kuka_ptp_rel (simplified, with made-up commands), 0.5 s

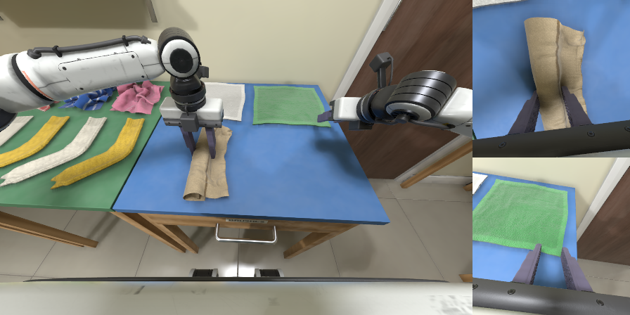R joints 80 67 -79 121 -131 70 62, 562 -296 852, 70 -3 -71, -4 -100 0, 41. L joints 94 29 -89 99 94 -93 67, 450 96 816, 0 0 -100, -6 -100 0, 44. Torso joints 215. Base. Head 0 52. Camera 145 0 1178, 62 0 -78, 0 -100 0

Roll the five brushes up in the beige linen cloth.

L: PTP_REL {A1 -0.01, A2 -0.05, A3 -0.01, A4 -0.01, A5 -0.03, A6 0.02, A7 0.04}
L: GRIP(39.5)
